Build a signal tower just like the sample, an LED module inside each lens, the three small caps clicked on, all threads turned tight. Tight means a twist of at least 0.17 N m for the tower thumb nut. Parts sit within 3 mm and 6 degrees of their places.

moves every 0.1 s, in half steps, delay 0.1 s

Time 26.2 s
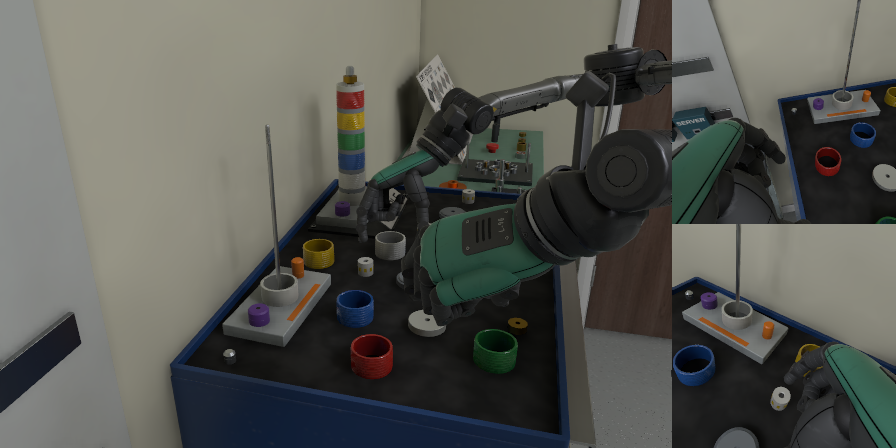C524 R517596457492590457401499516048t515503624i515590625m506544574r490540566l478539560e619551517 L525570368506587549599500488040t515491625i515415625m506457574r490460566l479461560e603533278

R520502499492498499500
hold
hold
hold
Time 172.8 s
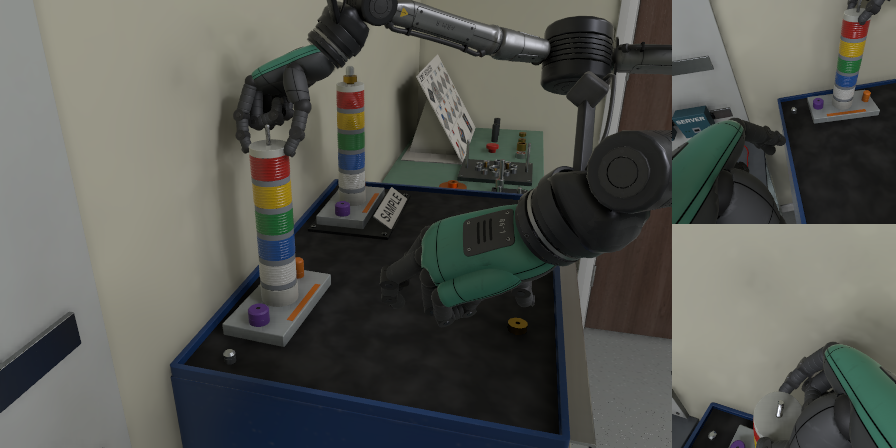C524 R474552433483587453405500532030t517514624i516572625m507545563r490543556l478542551e584535473 L525570368506587550599500488096t515512623i524395624m506395625r490460566l479461560e604532278

Rt500513499i501487498 L502500502498502500500t500493502i500503501m500504501
R500502500500502500500t500504500i500496500 L510510511494508503500t500487501i500508501m500510500
R502500500500504500500t500499500i500501500 L519520522489512506500t500485501i500511501m500511500
R500500500500506500500t500499500i500501500 L527530533483518508500t500489500i500511500m500511500
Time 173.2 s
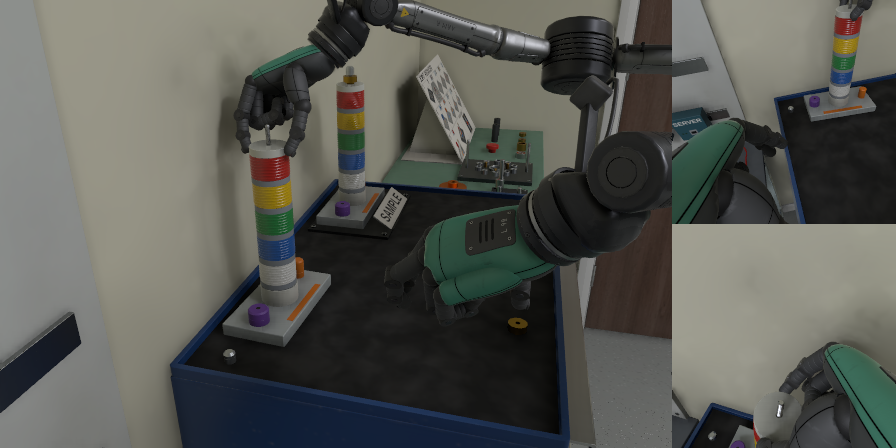C524 R474552432483587453406499534031t517513625i515574626m507545563r490543556l478542551e584535473 L527573370507589545598501483082t515500625i524403626m506403625r490460566l479461560e602533279

R500500500500506500500t500498500i500501500 L533536538481524509500t500489500i500510500m500512500
R500500500500504500500t500498500i500502500 L536538541479524509500t500488500i500510500m500512500
R502498502500504500500t500495500i500507500m500500502r500499501l500499501 L536538541477524511500t500495500i500510500m500512500
R503496508500504500500t499495500i500509500m500499506r500499502l500499504 L536538541477524511500t500497500i500509500m500505500
